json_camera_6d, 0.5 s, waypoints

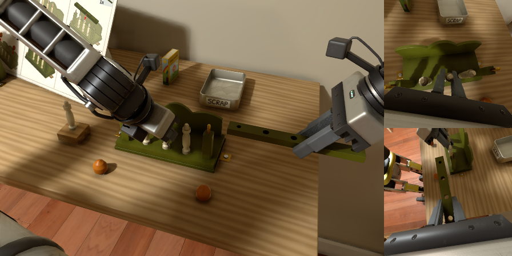R 175 25 506, -56 52 64, 30 -60 75, 21. L -50 9 644, 34 34 88, 79 40 -46, 15. Base. Camera 471, 2 -78 -63
{"right": {"position": [0.175, 0.025, 0.506], "rotation": [-0.771, -0.610, -0.182, 0.297, -0.597, 0.746], "gripper": 0.021}, "left": {"position": [-0.050, 0.009, 0.644], "rotation": [0.508, -0.851, 0.132, 0.791, 0.401, -0.463], "gripper": 0.015}, "base": [0.000, 0.000, 0.000]}

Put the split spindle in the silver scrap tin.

{"right": {"position": [0.175, 0.025, 0.506], "rotation": [-0.771, -0.611, -0.182, 0.297, -0.597, 0.746], "gripper": 0.001}, "left": {"position": [-0.049, -0.029, 0.614], "rotation": [0.504, -0.856, 0.116, 0.790, 0.403, -0.462], "gripper": 0.000}, "base": [0.000, 0.000, 0.000]}
